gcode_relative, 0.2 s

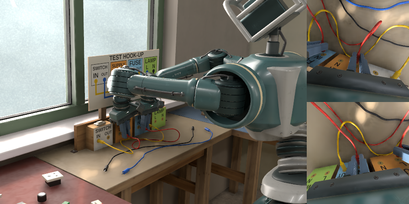R 562 -33 45, 10 0 -99, 1 100 0, 10. L 563 84 44, 3 -22 -97, 1 98 -22, 10. Base. Camera -407 1124 554, 60 -76 -25, -78 -63 3

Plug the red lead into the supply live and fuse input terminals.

T1 G91 G1 X7.0 Y0.1 Z0.8 A0.0 B0.0 C0.0 S0.3
T2 G91 G1 X6.8 Y0.4 Z-0.2 A0.0 B0.0 C0.0 S0.3
